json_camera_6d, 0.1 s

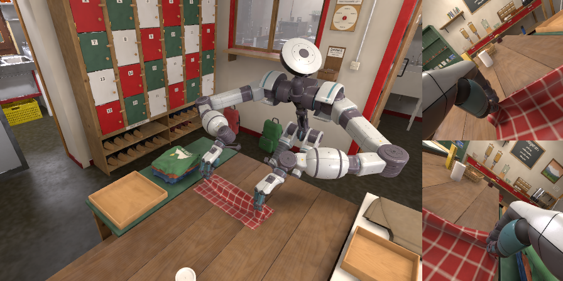R -22 193 1287, -21 93 30, -65 10 -75, 0, tips 20 46 154, 29 61 154, 6 60 155. L 218 307 1101, -21 93 30, 65 -10 76, 0, tips 20 -46 154, 29 -63 155, 6 -57 153. Base. Camera 902, 2 -86 -51
{"right": {"position": [-0.022, 0.193, 1.287], "rotation": [0.731, 0.355, -0.583, -0.649, 0.096, -0.755], "gripper": 0.000, "thumb": [0.020, 0.046, 0.154], "index": [0.029, 0.061, 0.154], "middle": [0.006, 0.060, 0.155]}, "left": {"position": [0.218, 0.307, 1.101], "rotation": [-0.735, -0.353, 0.579, 0.645, -0.101, 0.757], "gripper": 0.000, "thumb": [0.020, -0.046, 0.154], "index": [0.029, -0.063, 0.155], "middle": [0.006, -0.057, 0.153]}, "base": [0.000, 0.000, 0.000]}

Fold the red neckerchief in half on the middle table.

{"right": {"position": [-0.028, 0.207, 1.288], "rotation": [0.731, 0.354, -0.583, -0.645, 0.078, -0.761], "gripper": 0.000, "thumb": [0.023, 0.065, 0.148], "index": [0.029, 0.051, 0.151], "middle": [0.006, 0.056, 0.152]}, "left": {"position": [0.211, 0.320, 1.102], "rotation": [-0.735, -0.352, 0.579, 0.641, -0.083, 0.763], "gripper": 0.000, "thumb": [0.022, -0.062, 0.149], "index": [0.029, -0.052, 0.151], "middle": [0.007, -0.056, 0.152]}, "base": [0.000, 0.000, 0.000]}
